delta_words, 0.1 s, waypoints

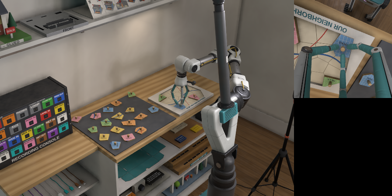R 213 1292 2004, 0 100 0, -81 0 -59, 24, tips 0 -19 199, 16 9 199, -16 8 199. Base. Camera 1332, 0 53 85, 100 0 0

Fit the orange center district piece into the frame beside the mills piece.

R left 47 up 33 near 48 tipaway 0 open 10t500497500i504502500m495503500
